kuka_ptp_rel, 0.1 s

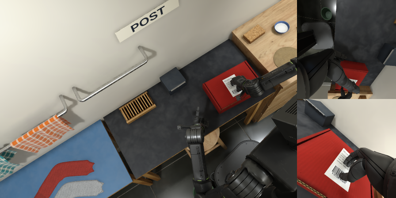R joints 36 54 -80 122 6 -77 95, 412 -198 86, 3 2 -100, 96 -28 2, 27, tips 12 19 104, 18 59 105, 3 58 105, -11 59 102, -23 61 92. L joints 4 28 -23 127 44 -80 173, 424 69 186, 58 -77 -27, 28 -13 95, 81, tips 12 10 103, 18 -88 105, 3 -90 105, -11 -90 102, -24 -87 86. Torso joints 820. Base. Camera 138 340 1502, 38 -10 -92, -67 -72 -19

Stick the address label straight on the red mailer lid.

R: PTP_REL {A1 -0.15, A2 -0.11, A3 -0.06, A4 -0.30, A5 -0.20, A6 0.22, A7 0.08}
R: GRIP(27.3)
